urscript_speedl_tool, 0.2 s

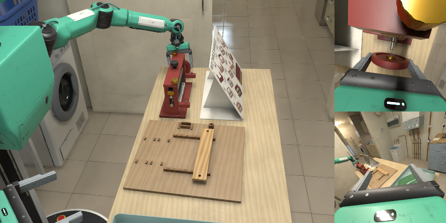R -243 538 461, 78 16 60, 59 11 -80, 110. L 11 911 1606, 9 96 -25, -98 14 16, 99. Base. Camera 984, -4 60 80, 100 7 0

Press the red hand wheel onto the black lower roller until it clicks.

speedl(in_tool([0.000, 0.000, 0.000, 0.00, 0.00, 0.00]), a=5) # right
rq_move(0) # right
speedl(in_tool([0.023, 0.000, 0.004, 0.00, 0.00, 0.00]), a=5) # left
rq_move(51) # left
set_base([0.000, 0.000, 0.00])
